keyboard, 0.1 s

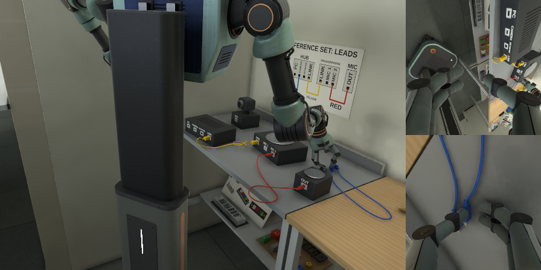R 530 582 1099, 41 91 -1, -91 41 2, 14, tips 0 -16 145, 12 15 147, -12 15 147. L -233 430 1343, 57 81 -13, 81 -52 26, 30, tips 0 24 146, 12 -23 147, -12 -23 147. Base. Camera 608, 1 39 92, 100 -3 0

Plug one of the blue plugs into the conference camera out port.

-
